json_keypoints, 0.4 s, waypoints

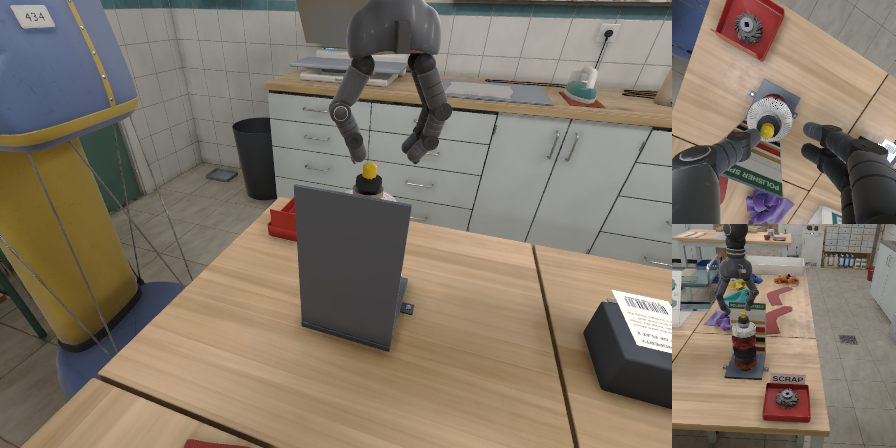R 921 -257 291, 4 1 -100, 95 30 5, 53, tips 0 -42 178, 15 34 178, -15 34 178. Camera 951 -727 460, -18 82 -54, 98 22 1
{"arm": {"points": [916.0, -257.6, 410.5, 886.4, -267.7, 289.0, 956.4, -245.5, 292.3], "thumb": [0.0, -41.9, 177.8], "index": [15.2, 33.9, 178.1], "middle": [-15.2, 34.3, 177.8]}}

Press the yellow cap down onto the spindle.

{"arm": {"points": [915.5, -230.4, 478.6, 883.5, -241.2, 356.6, 960.3, -216.7, 360.9], "thumb": [0.0, -42.4, 176.1], "index": [15.2, 40.1, 177.9], "middle": [-15.2, 40.8, 177.6]}}
